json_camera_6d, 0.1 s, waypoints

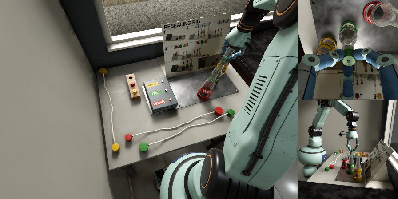R 377 -204 691, 0 52 86, -97 -19 12, 18, tips 0 -16 146, 15 9 146, -15 8 146. Base. Head -17 59. Camera 698, 0 -52 -86
{"arm": {"position": [0.377, -0.204, 0.691], "rotation": [-0.228, 0.834, -0.502, -0.974, -0.193, 0.121], "gripper": 0.018, "thumb": [0.000, -0.016, 0.146], "index": [0.015, 0.009, 0.146], "middle": [-0.015, 0.008, 0.146]}, "base": [0.000, 0.000, 0.000], "head": [-0.289, 1.029]}

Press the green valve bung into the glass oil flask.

{"arm": {"position": [0.376, -0.204, 0.690], "rotation": [-0.219, 0.836, -0.503, -0.976, -0.186, 0.116], "gripper": 0.004, "thumb": [0.000, -0.015, 0.146], "index": [0.014, 0.008, 0.145], "middle": [-0.014, 0.008, 0.145]}, "base": [-0.001, 0.000, 0.000], "head": [-0.290, 1.028]}
